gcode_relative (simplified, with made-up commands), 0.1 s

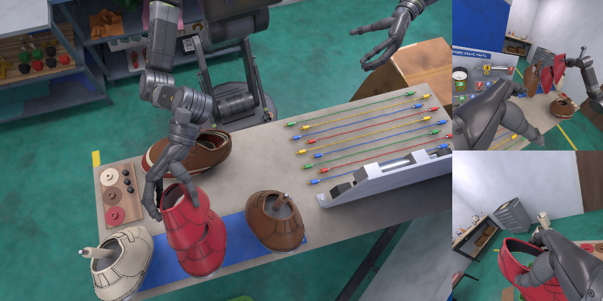R 666 -388 409, 91 3 -41, 0 -100 -8, 67, tips 14 6 125, 21 86 126, 4 89 126, -12 104 123, -28 90 109. L 392 217 378, -19 -83 -53, -96 26 -7, 96, tips 16 12 123, 21 -102 125, 3 -106 126, -13 -107 122, -27 -102 104. Base. Camera 808 -312 993, -37 10 -92, 33 94 -2

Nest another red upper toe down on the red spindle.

T1 G91 G1 X9.5 Y1.2 Z-14.5 A-1.4 B1.4 C-0.9 S51.3
T1 M100 (thumb) 0.0 1.5 -1.0
T1 M100 (middle) 0.0 -1.6 -0.9
